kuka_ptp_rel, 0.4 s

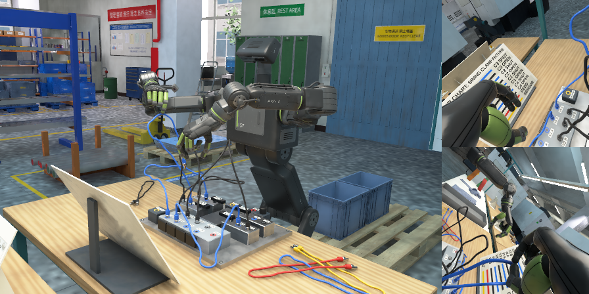R joints 81 45 -57 101 104 -48 -23, 518 -49 393, 32 47 -82, 22 81 55, 0, tips 17 34 107, 20 50 108, 7 45 63, -10 43 56, -22 42 51. L joints 113 47 -109 74 125 -57 -10, 588 219 312, -11 -20 -97, -83 56 -2, 35, tips 15 -22 124, 24 -72 125, 7 -72 125, -10 -40 66, -21 -39 59. Torso joints 454. Base. Camera 1359 1123 612, -68 -70 -23, -72 69 3

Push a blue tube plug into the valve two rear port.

R: PTP_REL {A1 5.77, A2 -5.21, A3 -8.24, A4 1.34, A5 -28.28, A6 2.01, A7 31.60}
L: PTP_REL {A1 -11.45, A2 -6.55, A3 4.42, A4 -12.72, A5 3.14, A6 -0.66, A7 -11.57}
L: GRIP(35.0)
